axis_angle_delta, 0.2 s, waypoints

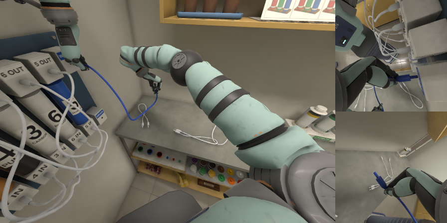R 565 -188 1166, -4 2 -100, -37 -93 0, 0, tips 13 35 105, 14 45 106, 6 38 52. L 529 63 1356, 61 -4 -79, 79 -10 61, 0, tips 9 -32 104, 20 -41 105, 4 -41 105. Base. Head -24 42. Camera 82 -37 1500, 66 -30 -69, -41 -91 1

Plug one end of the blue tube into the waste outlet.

right position: 0.1 0.1 0.0; rotation: -0.93 0.35 0.13 0.1; thumb: 0.1 1.5 -0.5; index: 0.3 -1.6 -0.6; middle: 0.0 0.0 0.0
left position: 0.4 0.3 0.0; rotation: 0.42 -0.89 -0.19 0.3; thumb: 0.5 -2.0 -0.8; index: -0.5 1.3 -0.6; middle: 0.0 0.5 -0.3
base: 0.0 0.0 0.0
head: 0.3 0.4
